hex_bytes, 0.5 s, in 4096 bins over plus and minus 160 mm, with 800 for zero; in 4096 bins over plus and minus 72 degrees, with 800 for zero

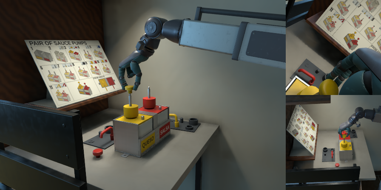R -53 144 802, 0 100 1, -85 -1 53, 28, tips 15 24 122, 24 68 123, 6 67 123, -8 28 65, -17 31 57. Base. Camera 388, -1 22 98, 100 3 0

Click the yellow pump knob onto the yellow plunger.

8017FC881800800800DC3800800800800800800800800800800800800800800800800800800
